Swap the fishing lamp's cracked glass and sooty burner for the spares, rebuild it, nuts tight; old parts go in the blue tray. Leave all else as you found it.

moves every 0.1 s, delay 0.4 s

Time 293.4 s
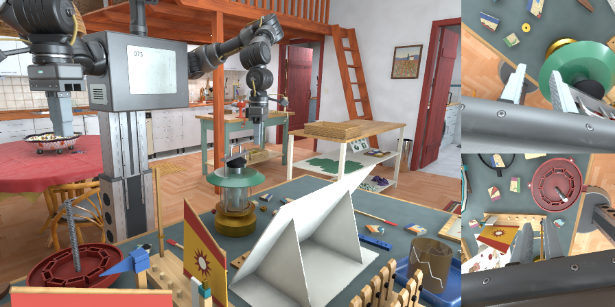C514 R418528387500600500418500557016e357449401 L526558500500600500463500407035e535455546

L506560505500510500500e511560519
L503560502500505500500e506556517
L501558501e501548510
L499549499
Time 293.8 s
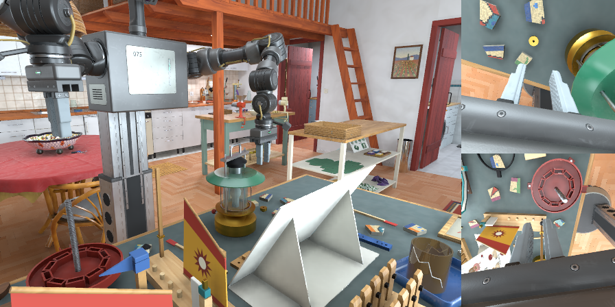C514 R418528387500600500418500557016e357449401 L531579506500600500432500426035e541472549

L499536499
L499521499
hold
hold
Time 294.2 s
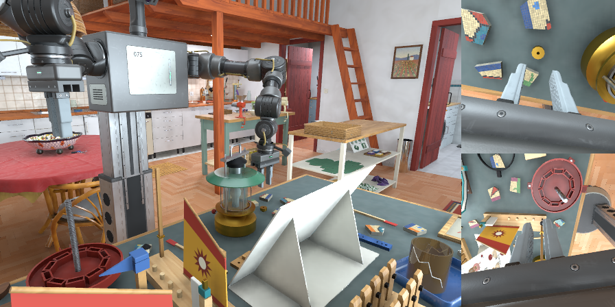C514 R418528387500600500418500557016e357449401 L533602507499600501426500433035e541493550

hold
hold
L499500498500501500500
L499500499
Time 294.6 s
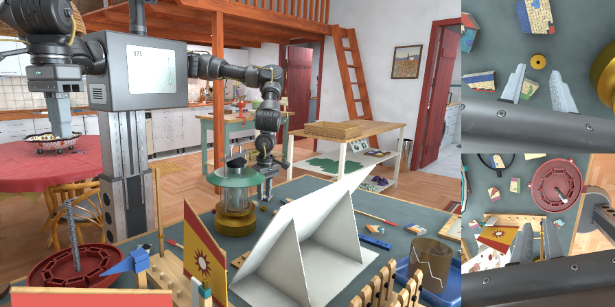C514 R418528387500600500418500557016e357449401 L533611508500600500426500433035e540500549

hold
hold
hold
L499511499e504512514
L499522499e501524514
